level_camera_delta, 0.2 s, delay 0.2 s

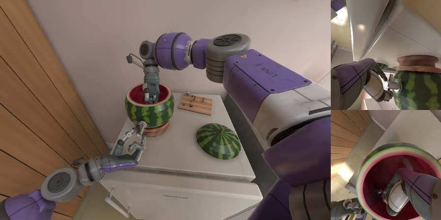R -70 308 370, -1 38 -93, 4 92 38, 0, tips 21 44 80, 18 46 124, 6 44 74, -10 40 66. L -95 344 260, 46 -38 80, -71 -70 7, 18, tips 15 -24 124, 15 -69 125, 6 -44 74, -10 -41 66. Base. Head -33 41. Camera 450, 0 66 76, 100 0 0

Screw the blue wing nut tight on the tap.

Rt500500500i499502500m500500500r500500500 L500502508504499500491t499494500i500508500m500500500r500500499 B500500500
